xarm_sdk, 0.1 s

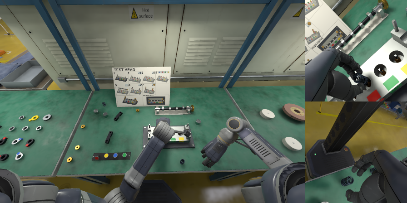R 263 -303 63, 0 0 -100, -65 76 0, 38, tips 15 20 124, 23 74 125, 6 73 125, -10 40 66, -21 39 60. L 419 -82 87, 0 0 -100, -99 16 0, 14, tips 15 -32 124, 24 -63 125, 6 -59 124, -10 -43 56, -22 -42 51. Base. Camera 110 -4 709, 66 -1 -75, -2 -100 0
right.set_servo_cartesian([263.0, -303.2, 62.6, 180.0, 0.0, -139.6])
right.set_gripper_position(339)
right.move_thumb(15.2, 20.0, 124.1)
right.move_index(23.4, 73.6, 125.3)
right.move_middle(6.0, 73.1, 124.9)
right.move_ring(-9.8, 40.1, 66.1)
right.move_little(-21.0, 39.4, 59.5)
left.set_servo_cartesian([419.0, -82.2, 87.4, 179.8, 0.1, -99.5])
left.set_gripper_position(127)
left.move_thumb(15.2, -31.7, 124.3)
left.move_index(24.2, -62.8, 125.3)
left.move_middle(5.9, -59.4, 124.4)
left.move_ring(-10.4, -42.9, 55.7)
left.move_little(-22.1, -41.8, 50.6)
base.move(0.0, 0.0, 0.0)

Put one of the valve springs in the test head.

right.set_gripper_position(340)
right.move_thumb(15.3, 19.9, 124.1)
right.move_index(23.4, 73.6, 125.2)
right.move_ring(-9.7, 40.1, 66.5)
right.move_little(-20.6, 39.4, 59.6)
left.set_servo_cartesian([419.1, -81.4, 87.6, 179.8, 0.1, -99.5])
left.set_gripper_position(0)
left.move_thumb(16.1, -38.2, 122.8)
left.move_index(23.4, -58.6, 124.2)
left.move_middle(5.9, -57.8, 123.4)
left.move_ring(-10.4, -42.9, 56.6)
left.move_little(-21.1, -41.9, 51.6)
base.move(-0.2, 0.2, 0.0)
